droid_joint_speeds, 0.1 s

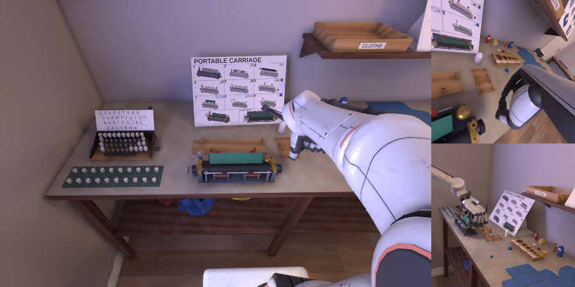R joints 10 -12 130 -50 45 53, 503 -149 89, 0 -1 -100, 65 -76 1, 0, tips 24 51 154, 26 81 156, 9 64 89, -14 60 80, -31 60 72. Torso joints 409. Base. Camera 22 154 628, 71 -2 -71, -2 -100 0

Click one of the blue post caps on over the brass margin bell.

[-0.56, 0.03, -0.01, -0.18, 0.23, 0.19, 1.00, 0.000, 0.000, 0.000, 0.000, 0.000, 0.000, 0.000, 0.000, 0.000, 0.000, 0.000, 0.000, 0.000, 0.000, 0.000, 0.000, 0.000, 0.000, 0.00]
